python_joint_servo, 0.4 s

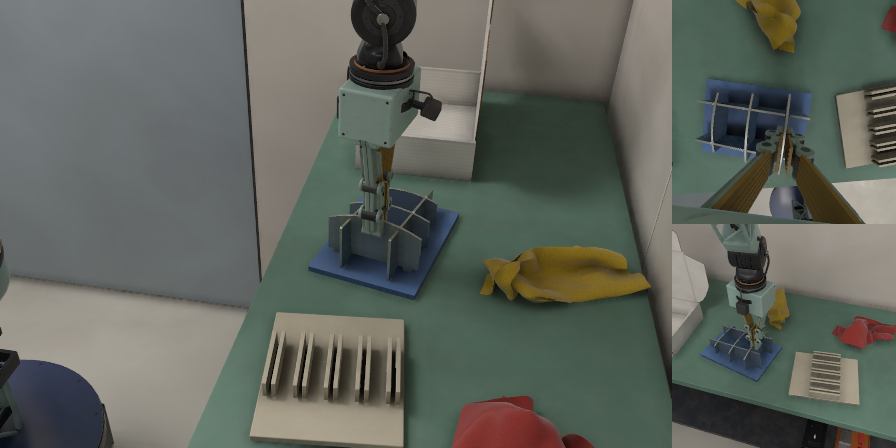R joints -5 45 101 -1 34 18, 818 63 89, 0 -1 -100, -22 -98 1, 3. Torso joints 162. Camera 937 -884 743, -15 81 -57, 98 19 1
arm.servo_j([-0.083, 0.791, 1.765, -0.013, 0.587, 0.313])
arm.gripper.move(0.003)
torso.move(0.162)

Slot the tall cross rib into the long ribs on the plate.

arm.servo_j([-0.080, 0.797, 1.767, -0.008, 0.579, 0.307])
arm.gripper.move(0.000)
